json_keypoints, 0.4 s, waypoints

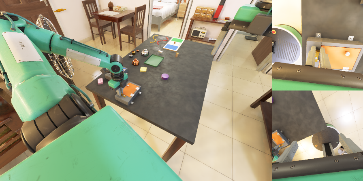R 530 71 382, 0 0 -100, 0 -100 0, 110. L 352 460 49, 1 1 -100, 98 19 1, 12. Camera 109 61 554, 47 50 -73, 73 -69 0
{"right": {"points": [530.2, 71.2, 501.8, 530.0, 136.0, 381.7, 529.9, 6.0, 381.9]}, "left": {"points": [350.9, 459.6, 169.1, 367.6, 463.3, 49.3, 336.2, 457.3, 49.0]}}

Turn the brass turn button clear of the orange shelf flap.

{"right": {"points": [530.3, 70.9, 501.7, 530.2, 135.9, 381.6, 530.1, 5.9, 381.7]}, "left": {"points": [348.4, 458.5, 169.0, 362.8, 462.4, 49.2, 337.1, 454.6, 48.8]}}
